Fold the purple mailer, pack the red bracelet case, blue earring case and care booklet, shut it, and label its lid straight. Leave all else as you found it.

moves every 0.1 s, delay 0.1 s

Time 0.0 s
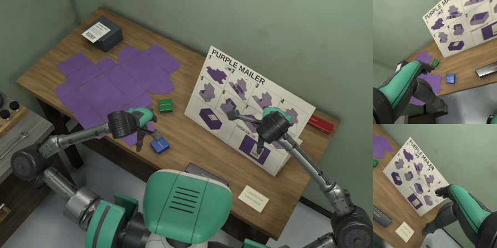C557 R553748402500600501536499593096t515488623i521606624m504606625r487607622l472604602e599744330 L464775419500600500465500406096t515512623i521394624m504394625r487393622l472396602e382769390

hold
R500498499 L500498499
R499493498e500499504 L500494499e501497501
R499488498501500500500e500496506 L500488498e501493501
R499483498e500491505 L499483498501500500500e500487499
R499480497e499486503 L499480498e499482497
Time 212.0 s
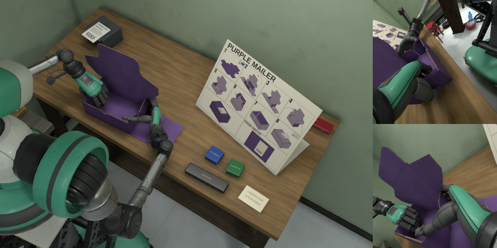C557 R450809470415510552551495586096t531482620i520613620m504611623r488606622l472602604e451782349 L405822483499600502418498557023t515470623i521431625m504432624r488434622l472432609e327762445

L500499499t503475491i499518494m500506498r500502500l500502500
L500498499t503475491i499519494
L500498499t503474490i499520494m500507498r500503500l500502500
L500499499t503474489l500502500
Lt504473489i500521493m500507498r500503500
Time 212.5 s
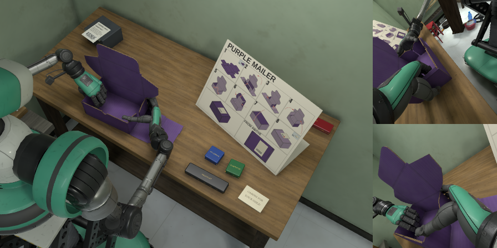C557 R450809470415510551551495586096t531482620i520613620m504611623r488606622l472602604e451782349 L404821483499600502418498557017t515466623i521433625m504435624r488436622l472435609e326762445

Rt484498499i501500500m500504498r500509495l500510493 Lt504472488m500507498l500502500
L502498499i499521492
L502498499498500498500t504471487i498521492r500505498
Rt484500500r500502499 L501499500494500492500t504471486i499522491m501507497
L500499500493500489500
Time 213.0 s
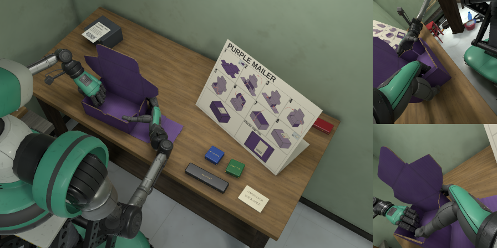C557 R450809470415510551551495586096t531481619i520613620m504614621r488614617l473608600e451782349 L404822483499600501418499557013t515464623i520436625m504437624r487439622l473437609e326762444

L501499500495500492500t505470485i499522491
hold
Lt504471485i498523490m500508496r501505498
hold
L502498499498500498500t505469484i499524489
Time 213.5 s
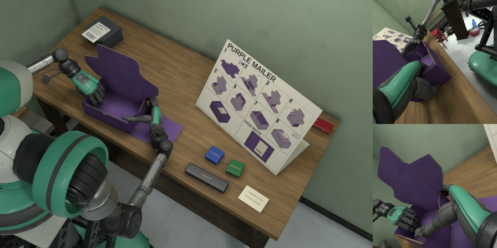C557 R450809470415510552551495586096t531481619i520613620m504615621r488615617l473608599e451782349 L404822483509599495418511557010t515462622i521436625m504437624r487439622l473437609e326763444

L502498499495500493500
L501498499492500488500
L501498499490500486500
L501497500491500488500i494525489m500507497r500505498
L502497500495501492500i493525488l500502500
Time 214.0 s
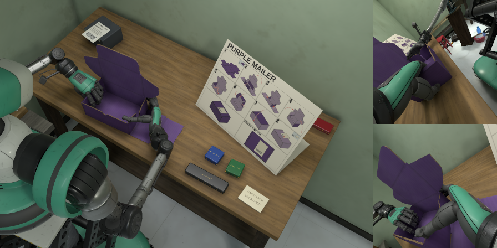C557 R450809470415510552551495586096t531481619i520613620m504615621r488615617l473608599e451782349 L403822483522597486420526555008t518461621i526438625m504439623r488440621l473437609e327764443

Li498524489r500504498
Li500522490r501502499l501501500
Lt502468483l501499500
Lr501503499
L502498500498499497500
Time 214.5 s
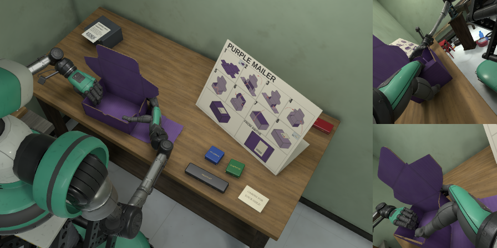C557 R450809470415510552551495586096t531481619i520613620m504615621r488615617l473608599e451782349 L404822483525595483422531555007t516462622i516440624m504440623r488441621l473438609e328764443

Li504520491l500502499
hold
L502498499499500499500
L502498498502499503500
L502499497506499508500t502468484i502521491r500503499l499500500
L503499496507499510500
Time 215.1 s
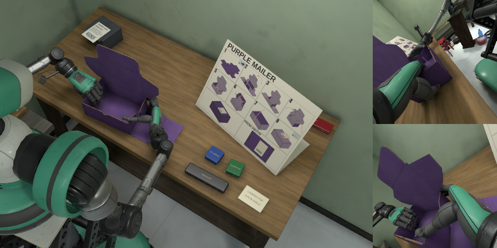C557 R450809470415510552551495586096t531481619i520613620m504615621r488615617l473608599e451782349 L403821483521597486420525555006t517461622i518440624m504440623r488442621l473439608e327764443

L504500495507499511500t502471485e492497503
L504502495507499510500t503469484i502522490m501507498r500503499l501501500e494497503
L503504496507500509500
L502508496505500509500t503468483i501521491m500506498
L501511497504500508500t502467482r500501500
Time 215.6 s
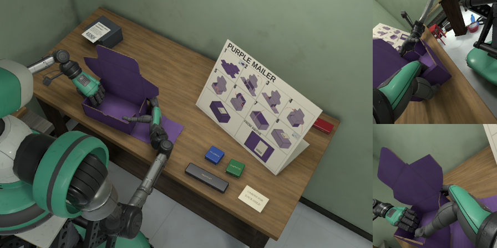C557 R450809470415510552551495586096t531481619i519613620m504615621r488615617l473608599e451782349 L404822482502600500417502556003t517461622i521443623m505444622r488445620l473440608e324762444

hold
Lt504463478i499518492r500501500
hold
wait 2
L500506497
L500503498500500501500t503465480i498517493m500503499r500502500
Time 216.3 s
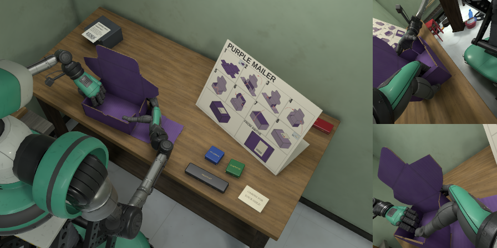C557 R450809470415510551551495586096t531481619i519613620m504615621r488615617l473608599e451782349 L404822482498600503417496556002t518461622i522443623m504444622r488445620l473440608e325762445

L501502497500499501500t502468483i498516494m500502499r500501500
L501501496t501476489i498511496m500502499
L501500496499499500500t500492497i500504499m500501500
L501499496t500499500i501500500m500501500r500500499
L503499496500499500500t500500499i501499500m500499500r500498500l500499500
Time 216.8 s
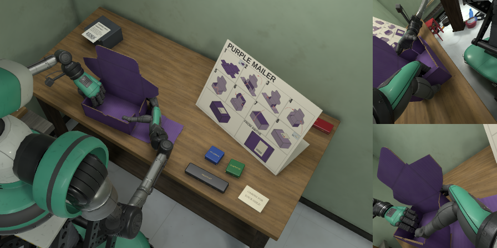C557 R450809470415510551551495586096t531481619i519613620m504615621r488615617l473608599e451782349 L404822482497600503416496554004t518462623i521443624m504443622r488445620l473440608e324762444

L503499497t500497499m500500499r500499500
L503499498501499501500t500497499m500499500r500498500l500498500
L504499498t501498498i500497499m500496500r500496500l500496500
L504499498500499501500t500505499i500489501m500490502r500489501l500491501
L504499498t499501499i500491501m500493502r500493501l500495501
